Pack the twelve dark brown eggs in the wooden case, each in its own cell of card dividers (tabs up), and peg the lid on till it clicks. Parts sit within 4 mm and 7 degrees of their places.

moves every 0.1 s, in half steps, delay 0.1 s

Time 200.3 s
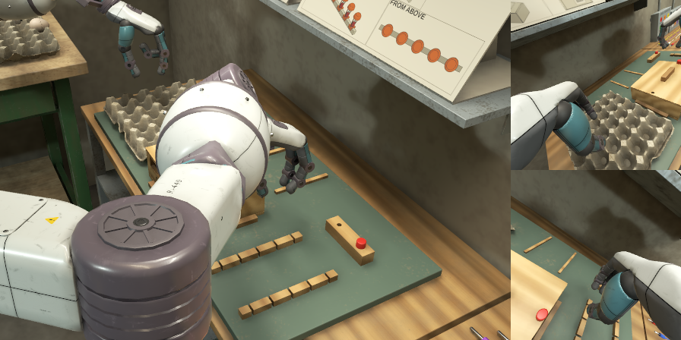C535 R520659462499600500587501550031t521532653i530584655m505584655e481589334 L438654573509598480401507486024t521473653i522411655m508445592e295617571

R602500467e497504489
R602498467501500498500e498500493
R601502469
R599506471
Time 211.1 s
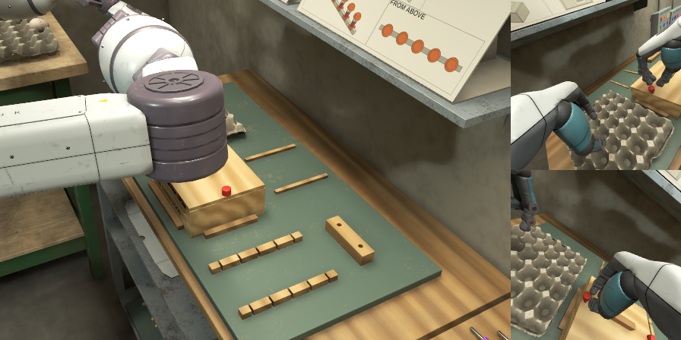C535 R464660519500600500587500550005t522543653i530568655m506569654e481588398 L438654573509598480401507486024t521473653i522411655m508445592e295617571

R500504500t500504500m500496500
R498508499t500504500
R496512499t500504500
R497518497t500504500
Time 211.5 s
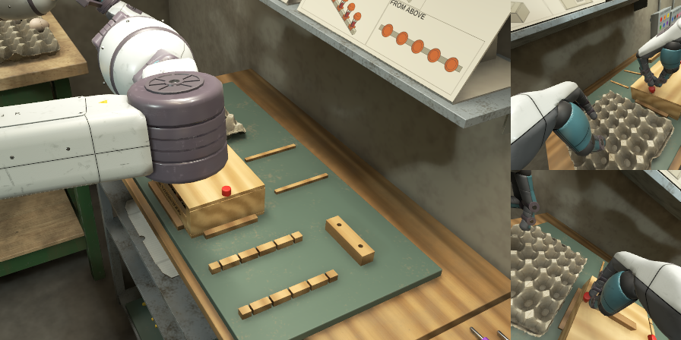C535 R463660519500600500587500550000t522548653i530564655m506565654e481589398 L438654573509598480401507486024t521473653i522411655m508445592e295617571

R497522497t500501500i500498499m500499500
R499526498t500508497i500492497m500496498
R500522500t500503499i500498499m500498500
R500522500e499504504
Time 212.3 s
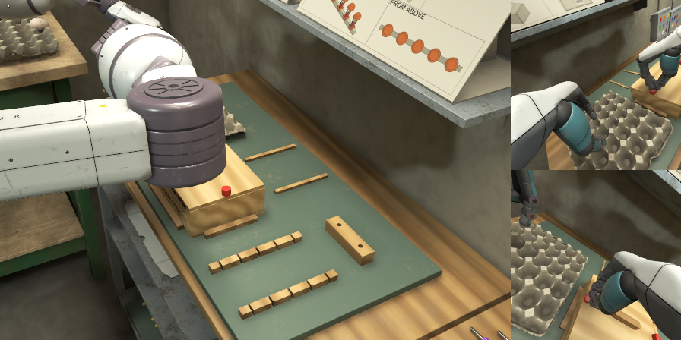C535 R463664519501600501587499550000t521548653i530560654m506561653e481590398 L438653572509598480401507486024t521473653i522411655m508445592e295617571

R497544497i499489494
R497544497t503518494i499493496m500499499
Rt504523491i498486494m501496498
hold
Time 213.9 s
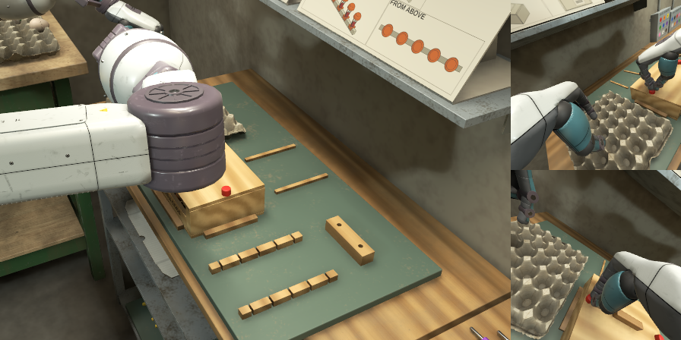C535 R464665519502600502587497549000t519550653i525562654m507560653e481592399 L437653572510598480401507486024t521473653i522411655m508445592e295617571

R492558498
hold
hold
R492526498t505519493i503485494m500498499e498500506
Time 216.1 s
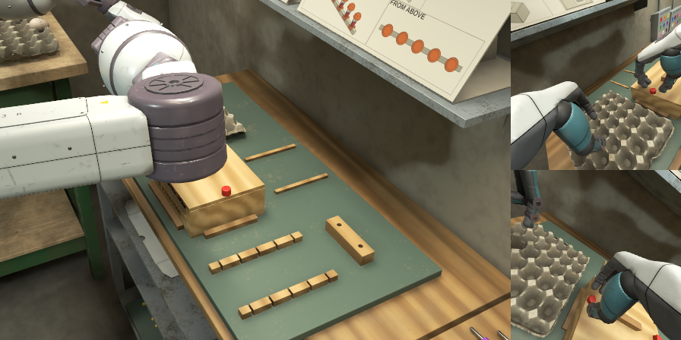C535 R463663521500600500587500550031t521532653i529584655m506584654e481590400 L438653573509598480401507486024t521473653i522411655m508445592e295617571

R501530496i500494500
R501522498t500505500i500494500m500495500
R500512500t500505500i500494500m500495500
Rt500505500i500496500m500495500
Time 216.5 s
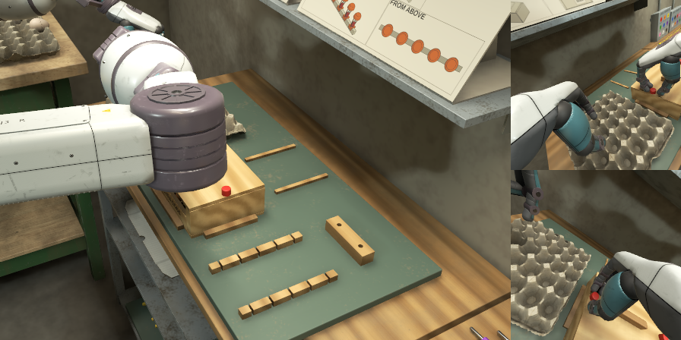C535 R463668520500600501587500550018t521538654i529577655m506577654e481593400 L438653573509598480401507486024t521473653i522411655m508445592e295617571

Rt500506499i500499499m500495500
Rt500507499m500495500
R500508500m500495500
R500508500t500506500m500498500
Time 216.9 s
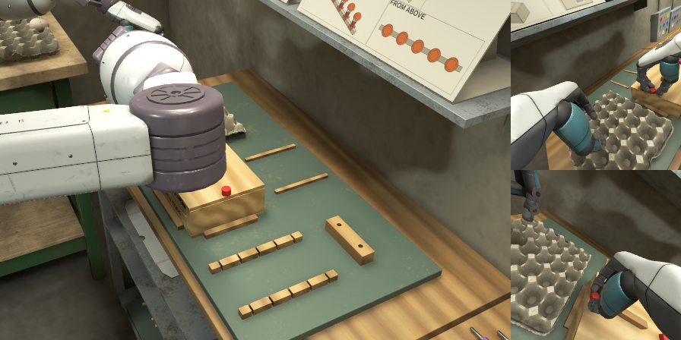C535 R462668520500600501587500550012t521542654i530577655m506571655e481593400 L438653573509598480401507486024t521473653i522411655m508445592e295617571

Rt500503499i500497499
Rt501508497i500493498m500498498
Rt501513495i500490497m500495497
Rt502514495i500490497
hold
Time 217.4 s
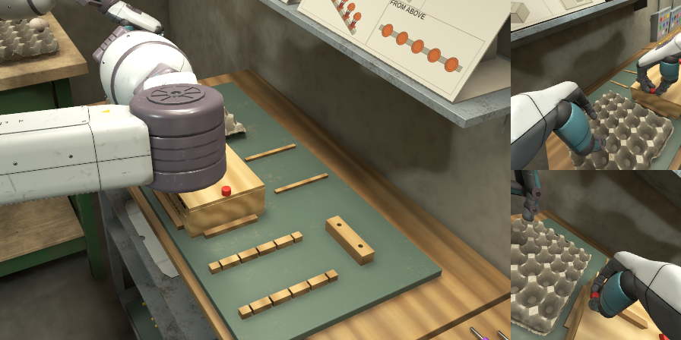C535 R462668520500600500587500550008t521544653i530576654m506570654e481593400 L438653573509598480401507486024t521473653i522411655m508445592e295617571

hold
R500504500
R500502500
hold
R500500500
hold
Rt501510497i499492497m501498499
Rt500508498i499493498m501499500
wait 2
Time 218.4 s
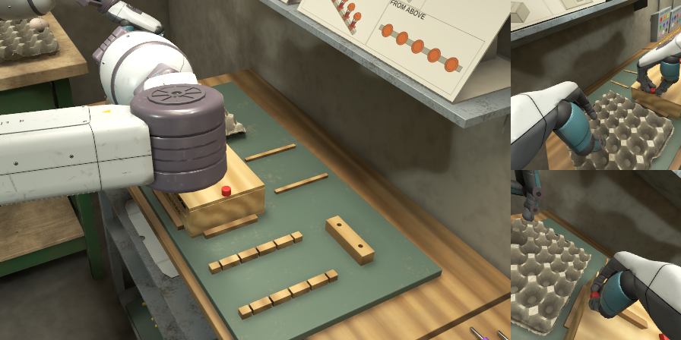C535 R462668520500600500587500550008t521544653i530576655m506570654e481593400 L438654573509598480401507486024t521473653i522411655m508445592e295617571

R500498500m500498499
R500496500
R500494500t501510497i500492498
R500492500t501511497i500491497m500497499e499488502
Rt501513496i500490497
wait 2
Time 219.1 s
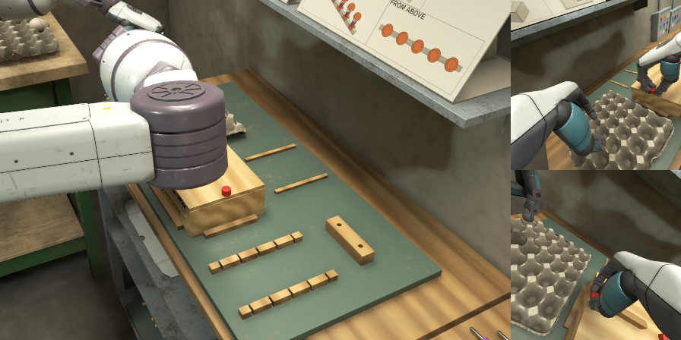C535 R463667520500600500587500550008t521545653i530576655m506570654e481592400 L438654573509598480401507486024t521473653i522411655m508445592e295617571

hold
hold
R500498500t501506498i500495498m500498499
R500502500t501500500i500501500m500499500
Rt500499500m500501500
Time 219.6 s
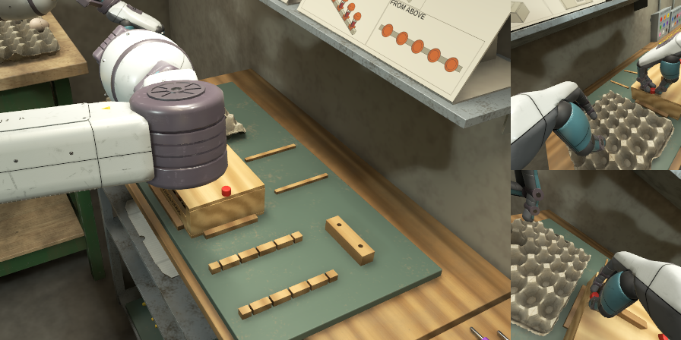C535 R463667520500600500587500550008t521544653i531576655m506570654e481592400 L438654573509598480401507486024t521473653i522411655m508445592e295617571

Ri500501500
Rt500499500i500501500m500502500
Ri500501500m500502500
Rt500495500i500505500m500506500
R500496500t500492500i500508500m500511500
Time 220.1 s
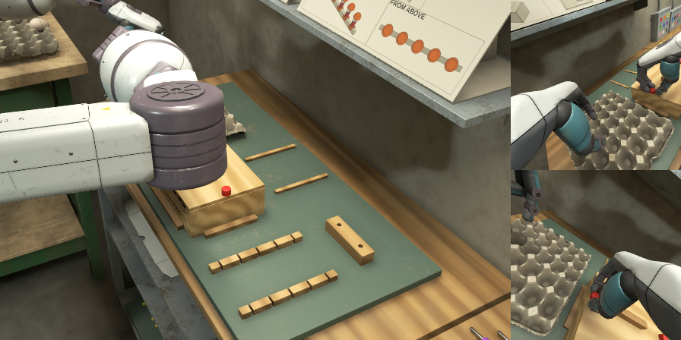C535 R463667520500600500587500550015t521541653i531579655m506573654e481592400 L438654573509598480401507486024t521473653i522411655m508445592e295617571

R501470498t500489500i499510500m500513500
R507444489499498502500t500489500i499510500m500512500
R525444459500496500500t500489500i500510500m500511500e513468443
R545466425500492500500t500489500i500510500m500511500e519476408
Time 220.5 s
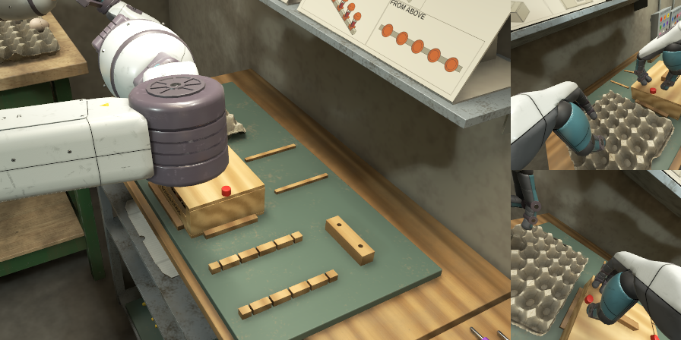C535 R465659517500600500586500551042t521528653i530592655m506589654e482588395 L438654573509598480401507486024t521473653i522411655m508445592e295617571

R556484405500490500500t500488500i500511500m500511500e518484387
R561494403499488502500t500488500i500511500m500511500e514494379
R561498403499488502500i500507500e507500380
R559500404498490501500i500502500e502502376
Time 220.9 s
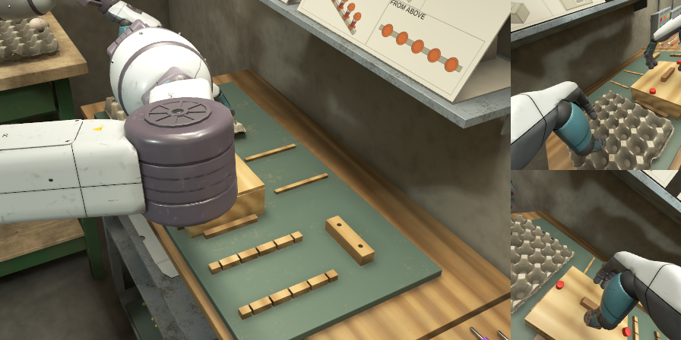C535 R477657497500600500581500558069t521514653i530605655m506602654e485586370 L438654573509598480401507486024t521473653i522411655m508445592e295617571

R559496404500490500500i500499500e494500382
R559494404500490500500i500498500e489496379
R559502402498488501500e484504382
R561494404499488502500e478502390
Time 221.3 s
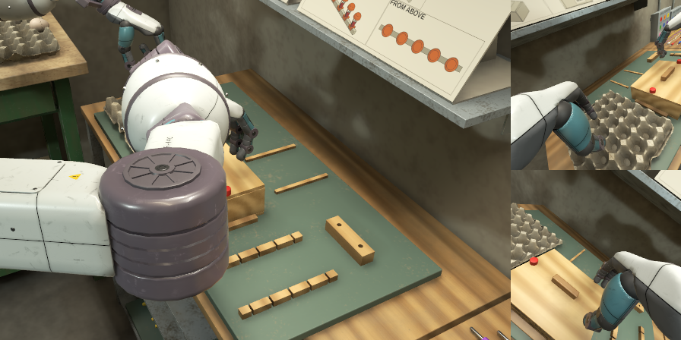C535 R489656477500600500576500565070t521513653i530604655m506603654e483586345 L438654573510598480401507486024t521473653i522411655m508445592e295617571

R559498402500490500500e472502389
R559498402500490500500e468502396
R559498404500490500500e464504401
R559500404499490502500e462506409
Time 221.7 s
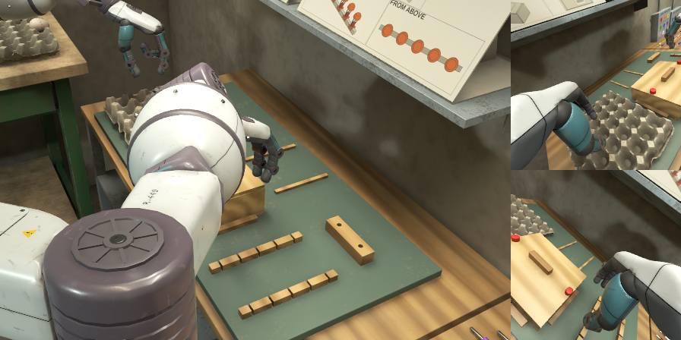C535 R502656456500600500571500570070t521513653i530603655m506603654e477587322 L438654573509598480401507486024t521473653i522411655m508445592e295617571

R561496404500490500500e461504415
R559498404500488500500e459506421
R556498405499488502500e460508427
R557492412500490500500e461504436
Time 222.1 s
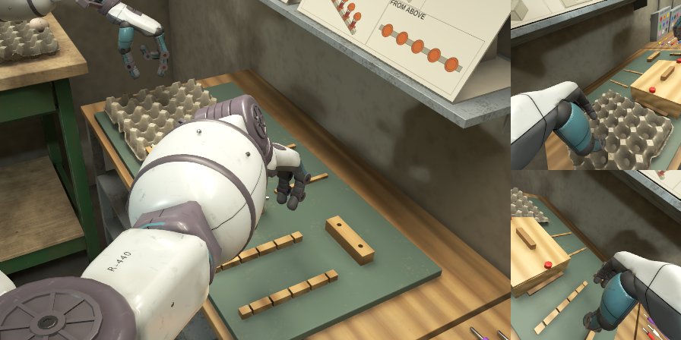C535 R514654436500600500565500576070t521513653i530603655m506603654e468588305 L438653573510598480401507486024t521473653i522411655m508445592e295617571

R542502426498492499500e471504455
R533500447
R517498474500498500500
R506502491
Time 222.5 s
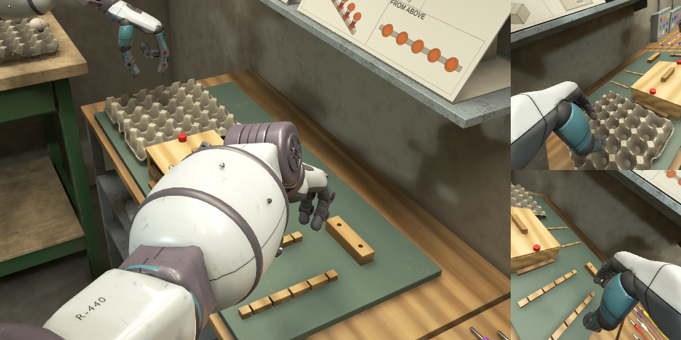C535 R521655424500600500562500579070t521513653i530603655m506603654e463589297 L438654573509598480401507486024t521473653i522411655m508445592e295617571

hold
hold
hold
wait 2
R500498500
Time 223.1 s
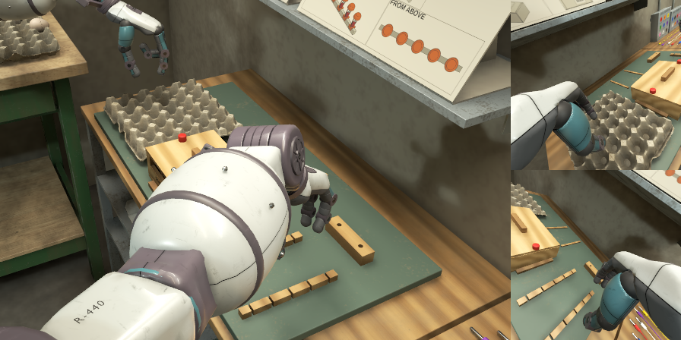C535 R522654424500600500562500579070t521513653i530603655m506603654e463589297 L438654573509598480401507486024t521473653i522411655m508445592e295617571

hold
hold
hold
hold
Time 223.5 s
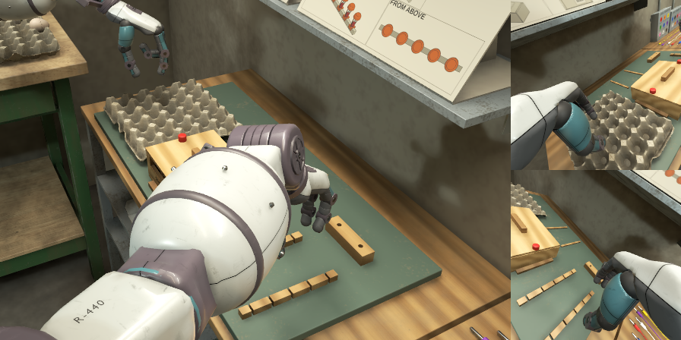C535 R522654424500600500562500579070t521513653i530603655m506603654e463589297 L438654573509598480401507486024t521473653i522411655m508445592e295617571

hold
hold
hold
hold
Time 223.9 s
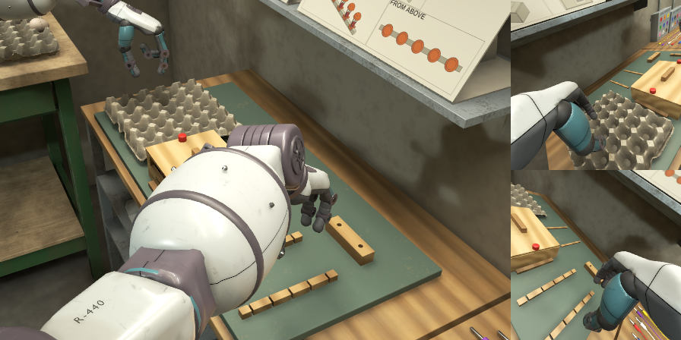C535 R522654424500600500562500579070t521513653i530603655m506603654e463589297 L438654573509598480401507486024t521473653i522411655m508445592e295617571

hold
hold
hold
hold
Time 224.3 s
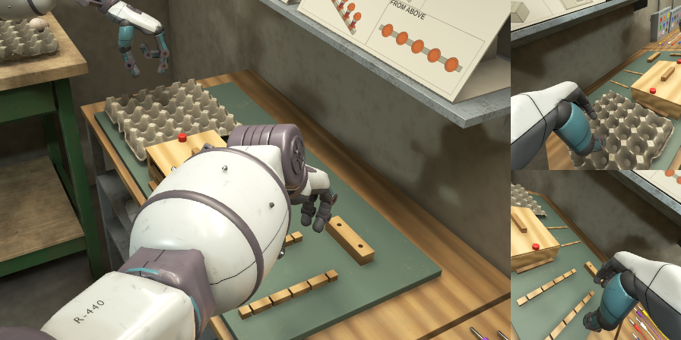C535 R522654424500600500562500579070t521513653i530603655m506603654e463589297 L438654573509598480401507486024t521473653i522411655m508445592e295617571

done
